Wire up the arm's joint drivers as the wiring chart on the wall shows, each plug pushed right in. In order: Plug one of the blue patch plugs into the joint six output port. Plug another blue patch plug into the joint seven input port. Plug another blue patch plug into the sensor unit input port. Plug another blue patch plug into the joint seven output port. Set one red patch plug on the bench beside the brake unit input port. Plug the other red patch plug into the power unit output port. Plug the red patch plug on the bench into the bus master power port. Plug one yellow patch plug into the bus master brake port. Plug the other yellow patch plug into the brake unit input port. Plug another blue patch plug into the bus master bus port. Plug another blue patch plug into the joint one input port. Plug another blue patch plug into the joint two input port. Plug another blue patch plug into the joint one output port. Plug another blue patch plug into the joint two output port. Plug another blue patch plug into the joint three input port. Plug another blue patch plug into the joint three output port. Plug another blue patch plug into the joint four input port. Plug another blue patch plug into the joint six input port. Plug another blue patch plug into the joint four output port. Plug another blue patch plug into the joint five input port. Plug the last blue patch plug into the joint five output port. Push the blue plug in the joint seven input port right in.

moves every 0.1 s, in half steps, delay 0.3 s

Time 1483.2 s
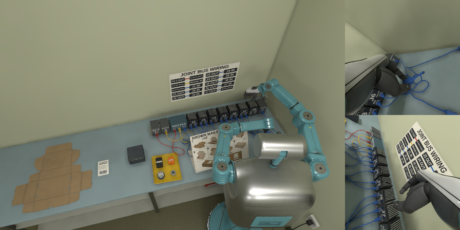C551 R629792517505600507420500560014t515526624i515567625m507544574e682758441 L657831475500600500452500412002t515467624i516444625m506456564e573784441

hold
hold
hold
hold
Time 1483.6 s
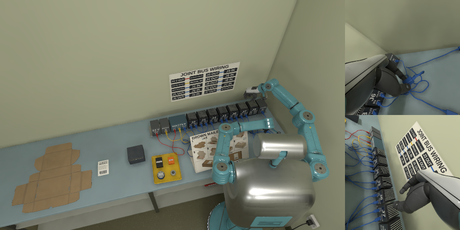C551 R629792517505600507420500560014t515526624i515567625m507544574e682758441 L657831475500600500452500412003t515467624i516444625m507455563e573784441

hold
hold
R500496497503496502500 L492492504502504497500
R501490496508490506500 L483482507506508495500
R500480493514484512500 L468466514511516491500
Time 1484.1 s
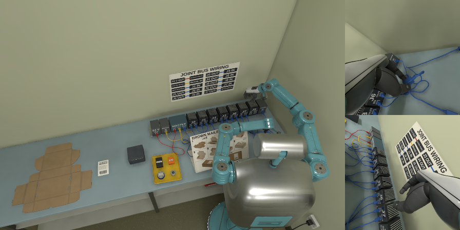C551 R629792517505600507420500560014t515526624i515567625m507544574e682758441 L657831475500600500452500412003t515467624i516444625m507455563e573784441

R501474488518478515500 L456454520515522486500
R502466487524472522500 L443442528517528480500
R502462487525468527500 L434434531517534476500
R503458485524466532500 L430430534517536473500
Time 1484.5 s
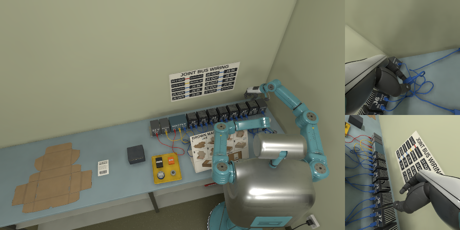C551 R628789516498599514415491552014t515526624i515567625m507544574e687759441 L653826477505600506444508417003t515467624i516444625m507455563e566784442

R503458485523466533500 L427430534517538473500e390486486
R505460486520466534500 L427428537515538472500
R504460488517468534500 L427428537514538470500
R504462488515470535500 L429430538509538470500
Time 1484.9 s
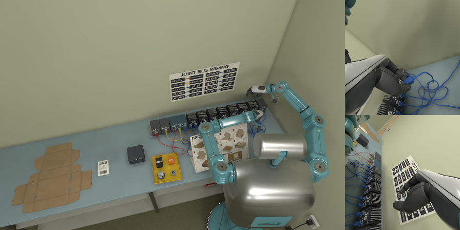C551 R628781514473592529410465527014t515526624i515567625m507544574e698765439 L639812484526595516429530436003t515467624i516444625m507455563e543783443

R503466485510472534500 L432432540509536470500
R501472478506474529500 L436434538508534469500
R499478470504476522500 L439440535505534472500
R498486464501482516500 L449450527505530476500
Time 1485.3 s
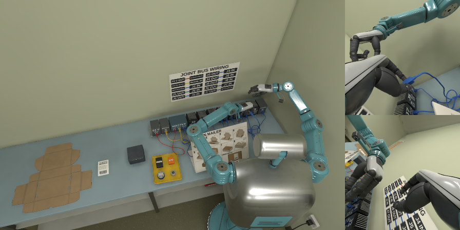C551 R628771511444577530419441501014t515526624i515567625m507544574e699773438 L625796492549586514423551460003t515467624i516444625m507455563e525781438

R497492463500486507500e515510493 L462460522502526480500
R498498469499490502500 L475472514500518486500
R499500477499494502500 L484482508501510491500
L492492504501506496500
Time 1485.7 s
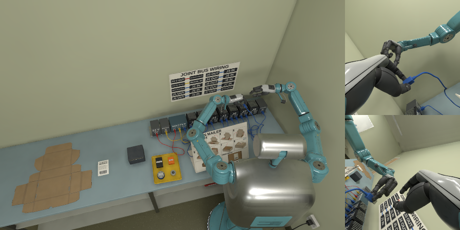C551 R627767504429567522430430488014t515526624i515567625m507544574e698777438 L613783498567574505428567480003t515467624i516444625m507455563e526787437

R500500497
R500500500
hold
hold
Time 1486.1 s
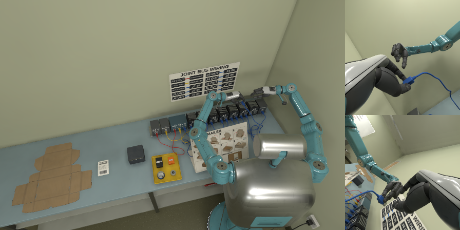C551 R626767500428567519431429486014t515526624i515567625m507544574e701779437 L610780500572569500431571486003t515467624i516444625m507455563e530787439

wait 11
R495506497
R487514494
R476524488500502500500
R467532484499504502500
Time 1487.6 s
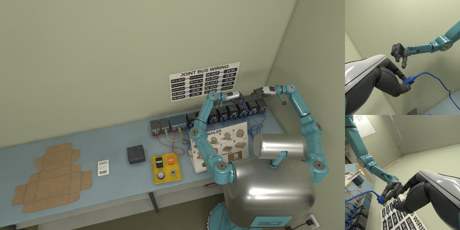C551 R626767500428567519431429486014t515526624i515567625m507544574e701779437 L610780500572570500431571486003t515467624i516444625m507455563e530786439

R466536483497504500500
R468534487497504500500
R473528493
R478522499
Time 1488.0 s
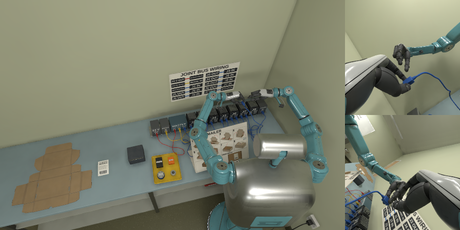C551 R622771497428567520431429487014t515526624i515567625m507544574e702783436 L610780500572570500431571486003t515467624i516444625m507455563e530786439

R480518503
R482516505
R488512504
R493506503
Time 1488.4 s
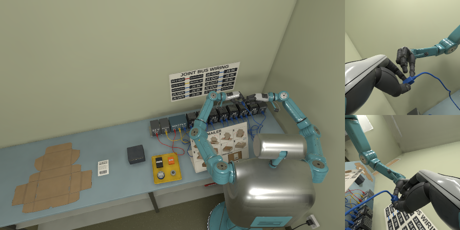C551 R616777496428567520431429489014t515526624i515567625m507544574e701788435 L610780500572570500431571486003t515467624i516444625m507455563e530786439

R497502500
hold
hold
Rt500503500i500498500
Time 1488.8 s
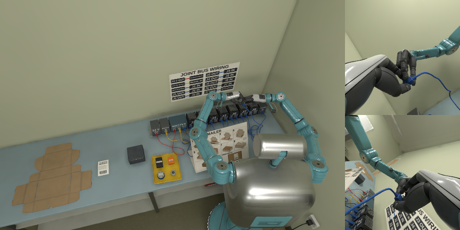C551 R613780497428567520431429489014t515526624i515567625m507544574e699789436 L610780500572570500431571486003t515467624i516444625m507455563e530786439

Rt500505500i500496500
Rt500505500
Rt500505500i501496500
Rt500502500i501496500
Rt500499500i501496501
Ri500496500
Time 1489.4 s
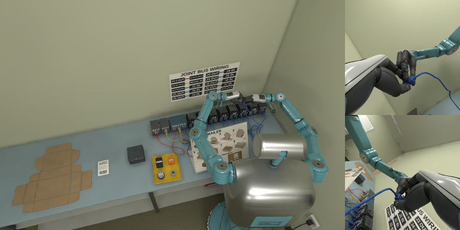C551 R613780496428567520431429489009t515530625i515564625m507544574e699789436 L610780500572570500431571486003t515467624i516444625m507455563e530787439

Ri500495500
Ri500494500
Rt500505499i500496499
Rt501512497i502491496m500500498
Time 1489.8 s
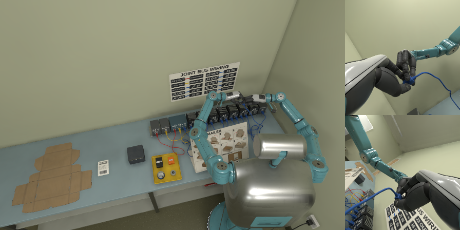C551 R613780496428567520431429489007t515530625i516560626m506544574e699789436 L610780500572570500431571486003t515467624i516444625m507455563e530786439

Rt502519494i503485493m500500497
Rt502520494i503483493
Rm500500497
Rm500500497
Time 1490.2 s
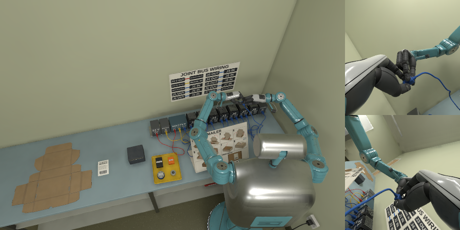C551 R613780496428567520431429489005t515530625i516557626m506544574e699789436 L610780500572570500431571486003t515467624i516444625m507455563e530787439

Rm500500497
Rm500500497
Lt501486496i502512496
Ri503482493m500500497 Lt501495499i501504499
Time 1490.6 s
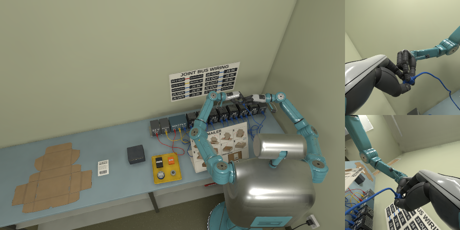C551 R613780496428567520431429489003t516532624i516557625m507544570e699789436 L610780500572570500431571486003t515467624i516444625m507455563e530786439

Lt500501500i500499500
Rm500500497 Lt500502500
Lt500502500i499499500
Rm500500497 Lt500502500i499498500
Lt500505500i499493500m500500502
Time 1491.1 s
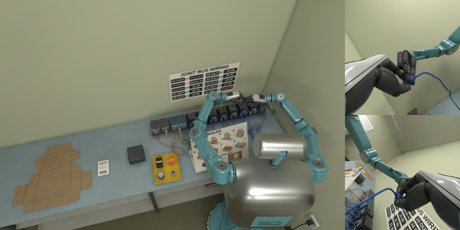C551 R613780496428567520431429489003t515532624i516557625m507544566e699789436 L610780500572570500431571486004t515468624i516443626m507455563e530786439

Lt500507500i499489499m500499504
Lt500505500i500491500m500501505
Lt500502500i500495500m500502507
Lm500501505
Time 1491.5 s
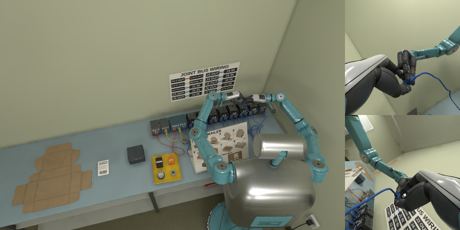C551 R613780496428567520431429489003t515532624i516557625m507544563e699789436 L610780500572570500431571486008t515471624i516440626m507455563e530786439

L494496501
L488488504m500500502
L477478508m500500502
L469472510
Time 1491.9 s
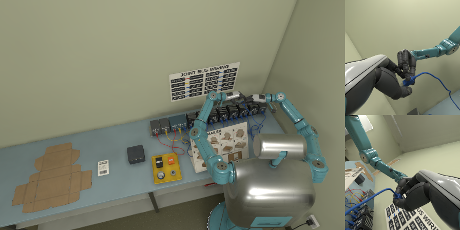C551 R613780496428567520431429489003t515532624i516557625m507544563e699789436 L610780500572570500431571486016t515475624i515432625m507456570e530786439

R500500500501500498500 L464468509500500503500m500500502
R500500500502500494500e506486502 L463468508498500506500
R498498499502500487500 L460472504498498513500
R497496500502500480500 L464478499496498519500
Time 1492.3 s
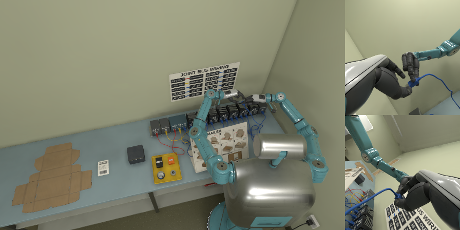C551 R613780496428567520431429489003t515532624i516557625m507544563e699789436 L606776501572569500431571486016t515475624i515431625m507456572e529784439

R496496499504500473500 L465482495495500528500
R496496499505500469500 L467488491494502533500
R496498499505500465500 L468488490493500534500
R496498499505500465500 L468488490492500536500
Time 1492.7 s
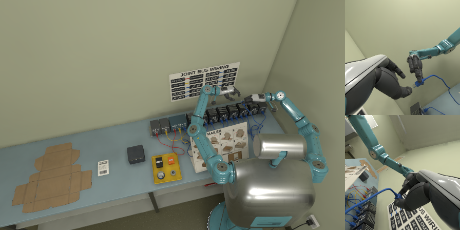C551 R613780497435573521425435488003t515532624i516557625m507544563e699784437 L597770502566576499425565484016t515475624i515431625m507456574e527777440

R496496499505500465500 L465488490492500536500
R494496498505500465500 L468490490493500534500
R496498499505500465500e471444506 L468490490493500534500
R494498498505500465500 L468490490495500535500
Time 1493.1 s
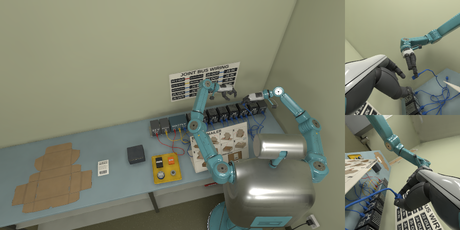C551 R613780497454585524411456486003t515532624i516557625m507544563e697774439 L589768500545589494412543481016t515475624i515431625m507456574e528765440

R496498499504502466500 L470490491493500534500
R496500499505502469500 L474492492494500530500
R497500500505500476500 L480494493495500524500
R498498499503500485500 L486496495498500516500
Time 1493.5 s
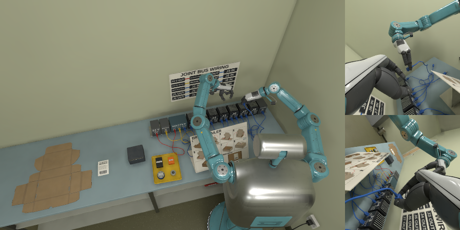C551 R613780497478593528403481484003t515532624i516557625m507544563e691763440 L581766497521597489404518480016t515475624i515431625m507456574e532755440

R498498499500500493500
L498500499
L500500500499500502500
hold
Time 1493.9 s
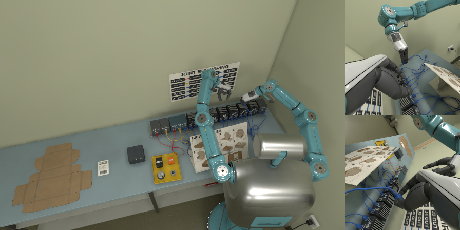C551 R613780497494595531401499485003t515532624i516557625m507544563e685757441 L576765496504599486402501479016t515475624i515431625m507456574e537749439

hold
hold
hold
hold
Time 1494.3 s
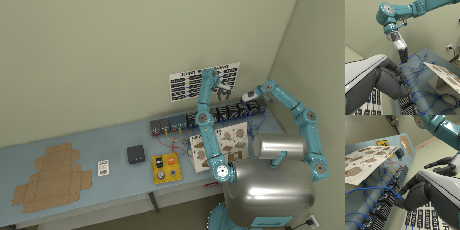C551 R612780496495595531401500484003t515532624i516557625m507544563e684756441 L576765496502599485402499479016t515475624i515431625m507456574e538748439

hold
hold
hold
hold
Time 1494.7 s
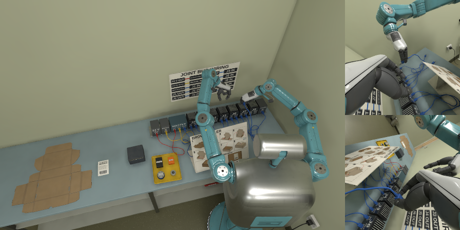C551 R612780496495595531401500484003t515532624i516557625m507544563e684756441 L576765496502599485402499479016t515475624i515431625m507456574e538748439

hold
hold
hold
hold
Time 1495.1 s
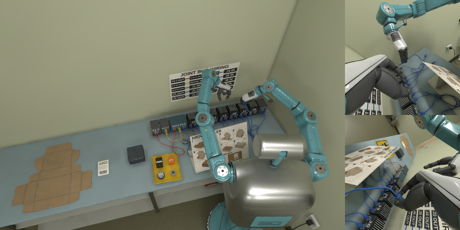C551 R612780496495595531401500484003t515532624i516557625m507544563e684756441 L576765496502599485402499479016t515475624i515431625m507456574e538748439

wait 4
R504514501
R509530501 L502500501503496500500
R517552504 L503500500504492501500
R523572509497500500500 L501500498506490502500e466506493
R527592510496500499500e528544498 L503500500509488501500
R533604509496500499500 L503498500509488501500
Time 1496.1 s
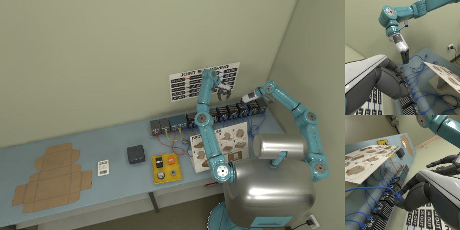C551 R614784497495595531401500484003t515532624i516557625m507544563e686758441 L576765496503599487403499477016t515475624i515431625m507456574e537749439

R535610510496500499500 L503498500509486504500
R535610510 L504500498509486504500
R530598509498500499500 L504500498509488501500
R525582506497500498500 L501500498507490500500
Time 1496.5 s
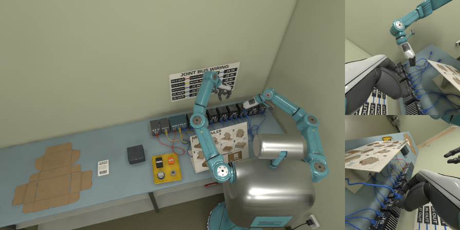C551 R620805499496596528401500485003t515532624i516557625m507544563e691768441 L576764496502600493405499469016t515475624i515431625m507456574e530750438

R518558505 L500500500504492501500
R512538504e502512497 L500500500502494501500
R506518502 L503500500502498501500
hold
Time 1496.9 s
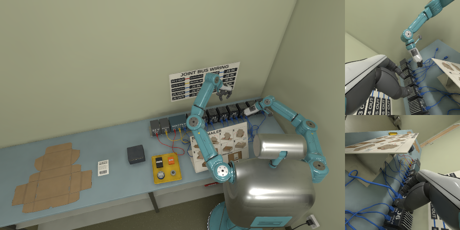C551 R626824500496597526401500485003t515532624i516557625m507544563e694780439 L577764496500600499408500460016t515475624i515431625m507456574e524751436

L500500500
R500500500
B500500501
B503499510
B509497525
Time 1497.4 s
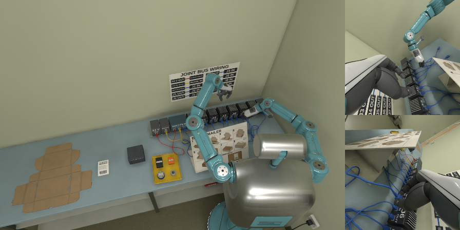C551 R627828501497597526401501485003t515532624i516557625m507544563e695782439 L577765496499600500409499459016t515475624i515431625m507456574e523751435

B516495541
B521494554
B523494562
B524494564
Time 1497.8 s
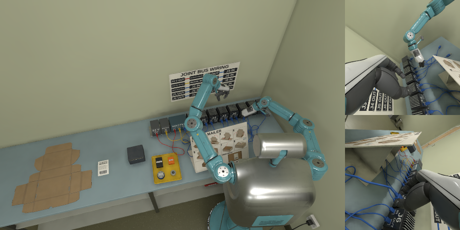C551 R621828503495597526402501480003t515532624i516557625m507544563e692782443 L571764496499600500411500454016t515475624i515431625m507456574e521751434

B523494561
B519495553
B514496540
B509498524
